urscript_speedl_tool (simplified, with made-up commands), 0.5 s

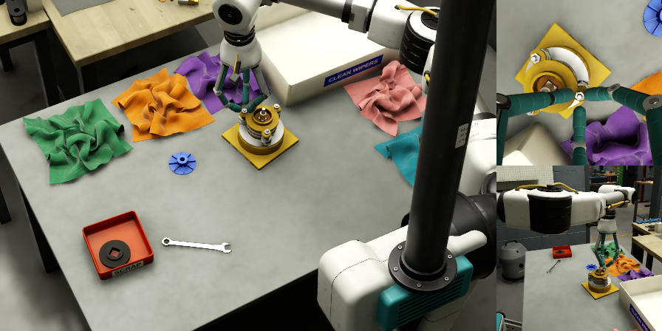R 69 1366 1104, 10 99 -3, -79 10 61, 14, tips 0 -13 200, 12 6 199, -12 7 199. Base. Camera 1468, 5 82 57, 100 -6 0

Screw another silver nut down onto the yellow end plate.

speedl(in_tool([0.000, 0.000, 0.009, 0.00, 0.00, 0.00]), a=5)
rq_move(234)
set_thumb([0.000, 0.000, 0.000])
set_index([0.000, 0.000, 0.000])
set_middle([0.000, 0.000, 0.000])
set_base([0.000, 0.000, 0.000])
